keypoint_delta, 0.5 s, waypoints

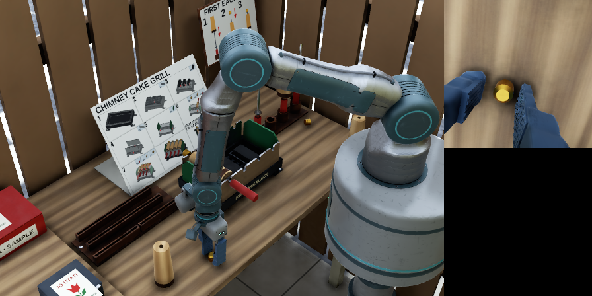R -40 1304 1093, 0 100 0, -62 0 79, 38. Base. Camera 1325, 0 65 76, 100 0 0

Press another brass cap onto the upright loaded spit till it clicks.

R503509497477501529524500469
